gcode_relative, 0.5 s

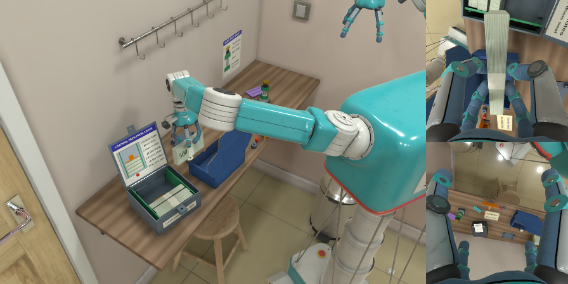R 289 -10 535, 0 0 -100, 0 100 0, 126, tips 0 -73 123, 72 0 123, 0 72 123, -72 0 123. L 398 550 204, -21 0 -98, 29 95 -7, 25, tips 0 19 122, 20 0 122, 0 -20 122, -20 0 123. Base. Camera -462 877 1011, 67 -33 -66, -44 -90 0

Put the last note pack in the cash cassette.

T1 G91 G1 X0.0 Y0.7 Z-0.2
T2 G91 G1 X-34.0 Y104.8 Z-27.9 A-1.8 B3.4 C-8.4 S10.6
T2 M100 (thumb) -1.0 0.5 1.3
T2 M100 (index) 0.0 0.0 1.0
M100 (base) 0.0 -0.1 0.1
